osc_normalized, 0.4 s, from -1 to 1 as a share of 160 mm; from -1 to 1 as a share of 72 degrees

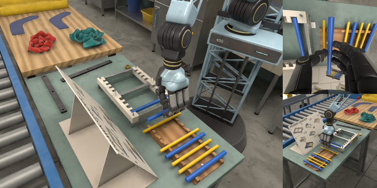R 682 -49 879, 4 11 -99, 33 94 12, 10, tips 0 -17 175, 30 16 177, 0 16 178, -30 16 177. Base. Camera 1230 182 1415, -65 -43 -63, -59 81 5

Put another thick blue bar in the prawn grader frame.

[-0.181, -0.536, -0.010, 0.086, -0.029, 0.000, 1.00, 0.000, 0.000, 0.000, 0.000, 0.000, 0.000, 0.000, 0.000, 0.000, 0.000, 0.000, 0.000, 0.000, 0.000, 0.000]
